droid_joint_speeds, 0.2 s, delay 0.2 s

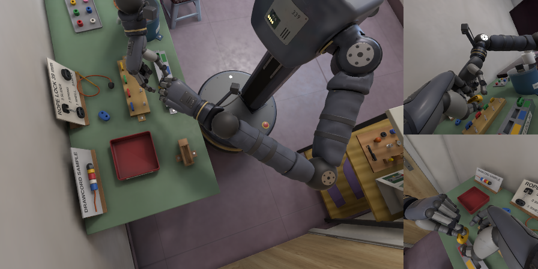R joints 68 41 -58 99 -89 66 -131, 532 -49 141, -40 58 -71, 91 35 -23, 29, tips 15 16 124, 15 78 126, 6 44 66, -10 41 59, -21 41 53. L joints 58 43 -65 109 94 -19 -11, 521 -26 144, 13 -72 -68, -44 57 -69, 2, tips 15 -34 124, 16 -58 125, 7 -44 65, -9 -41 58, -21 -39 53. Torso joints 635. Base. Camera 708 272 812, -28 -16 -95, -82 55 15

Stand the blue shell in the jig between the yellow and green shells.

[0.10, -0.01, -0.04, -0.24, -0.11, 0.09, -0.30, 0.68, 0.000, 0.000, 0.000, 0.000, 0.000, 0.000, 0.000, -0.002, 0.008, 0.000, -0.001, 0.007, -0.001, 0.001, 0.009, -0.22, -0.26, 0.31, 0.28, -1.48, -0.90, 1.41, 1.00, 0.000, 0.000, 0.000, 0.000, 0.000, 0.000, 0.000, -0.005, -0.003, -0.005, -0.004, -0.003, 0.000, 0.000, 0.000, 0.001, 0.000, 0.000, 0.00]
